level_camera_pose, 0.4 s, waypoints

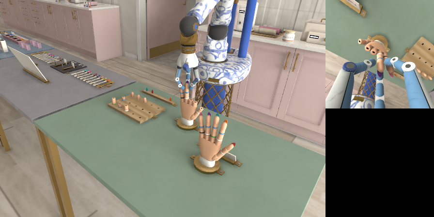R 114 425 970, 4 100 -1, -76 4 65, 24, tips 0 -19 146, 18 10 146, -17 10 147. Base. Camera 622, 1 49 87, 100 -2 0
R529606492504600499424504565024t500500500i500500500m500500500 B500500500

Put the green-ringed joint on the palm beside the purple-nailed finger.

R528600493504600499424504565024t500499501
